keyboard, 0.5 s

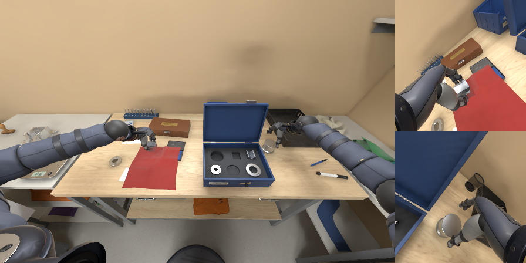R 432 542 514, 0 100 0, 1 0 100, 92, tips 15 -6 125, 24 100 126, 7 100 125, -10 40 66, -21 39 60. L -232 495 427, 7 100 0, -11 1 -99, 35, tips 15 -22 124, 24 -71 126, 6 -71 125, -10 -42 56, -22 -42 51. Base. Head 10 43. Camera 1540, 0 69 73, 100 0 0

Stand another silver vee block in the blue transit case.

R> x1 L> d116 r1 s21 e20 x15
